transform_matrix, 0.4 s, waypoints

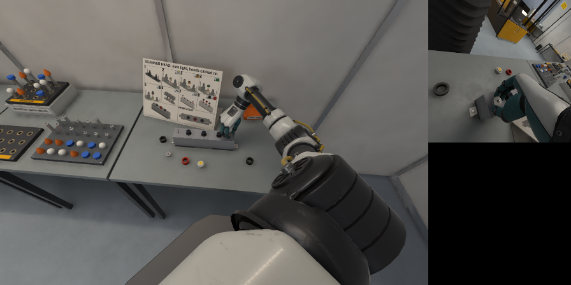R 393 -453 915, 0 1 -100, 7 100 1, 17, tips 15 30 124, 24 62 125, 6 62 125, -10 43 56, -22 41 51. Base. Head -41 53. Camera 48 -56 1539, 45 -40 -80, -66 -75 0
matrix: -0.997 0.072 0.005 0.393 0.072 0.997 0.006 -0.453 -0.005 0.007 -1.000 0.915; gripper: 0.017; thumb: 0.015 0.030 0.124; index: 0.024 0.062 0.125; middle: 0.006 0.062 0.125; ring: -0.010 0.043 0.056; little: -0.022 0.041 0.051
base: 0.000 0.000 0.000
head: -0.719 0.921

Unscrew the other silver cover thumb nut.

matrix: -0.999 0.034 -0.005 0.392 0.034 0.999 -0.005 -0.453 0.005 -0.005 -1.000 0.914; gripper: 0.002; thumb: 0.014 0.044 0.120; index: 0.022 0.055 0.123; middle: 0.006 0.055 0.122; little: -0.021 0.041 0.051
